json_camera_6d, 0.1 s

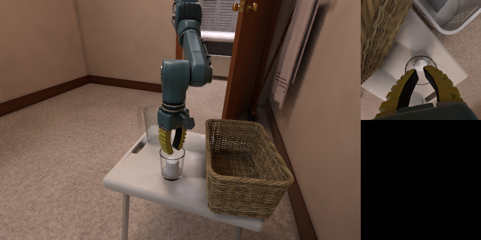R -24 90 582, -4 89 46, -72 30 -63, 17. Base. Camera 871, 4 -89 -46
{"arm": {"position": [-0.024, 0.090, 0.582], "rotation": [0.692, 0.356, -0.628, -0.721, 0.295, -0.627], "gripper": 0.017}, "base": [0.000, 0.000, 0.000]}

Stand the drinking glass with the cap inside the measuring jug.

{"arm": {"position": [-0.024, 0.094, 0.585], "rotation": [0.692, 0.356, -0.628, -0.721, 0.297, -0.626], "gripper": 0.016}, "base": [0.000, 0.000, 0.000]}
